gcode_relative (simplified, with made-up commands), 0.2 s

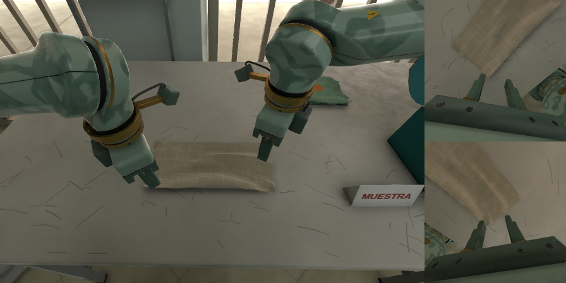R 472 -116 92, 2 -1 -100, 85 -53 2, 43. L 413 120 91, 8 -5 -100, -87 -49 -4, 43. Base. Head 0 50. Camera 214 0 414, 64 0 -77, 0 -100 0

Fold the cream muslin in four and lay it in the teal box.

T1 G91 G1 X24.4 Y4.5 Z2.6 A0.0 B0.6 C-7.5 S48.0
T2 G91 G1 X1.0 Y-8.9 Z3.2 A-1.7 B-0.3 C6.6 S48.2
